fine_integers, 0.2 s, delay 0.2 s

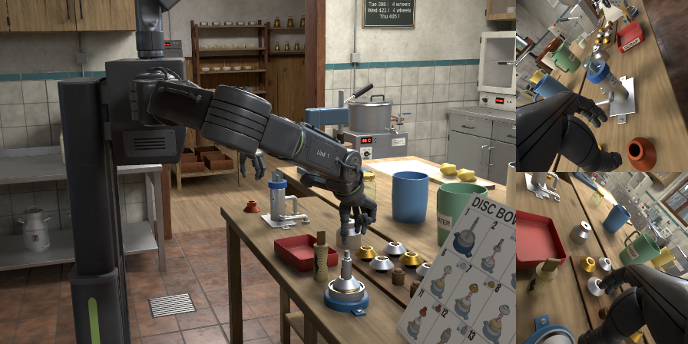R 479 -234 137, 0 0 -100, 66 75 0, 65, tips 12 1 105, 20 78 105, 5 78 105, -8 33 55, -18 33 50. L 320 422 122, 0 0 -100, -71 71 0, 44, tips 13 -11 105, 20 -68 106, 5 -68 105, -9 -34 56, -18 -33 50. Base. Camera 157 -1349 546, 10 97 -23, 99 -11 -2
47889,-23355,13748,11031,29404,-74,6461,1215,104,10475,1989,7819,10537,533,7830,10512,-823,3329,5506,-1793,3318,4997,31990,42195,12189,-12042,28982,-19,4419,1266,-1109,10453,1959,-6774,10553,522,-6801,10519,-852,-3411,5596,-1820,-3273,5046,0,0,0

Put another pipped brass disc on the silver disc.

52618,-14433,10025,12309,28924,16,6474,1220,102,10475,1986,7838,10535,529,7849,10513,-823,3330,5510,-1778,3319,5009,32017,42234,12163,-12044,28989,-40,4460,1278,-1083,10453,1957,-6791,10553,519,-6841,10533,-855,-3426,5593,-1788,-3274,5076,5,-25,-2
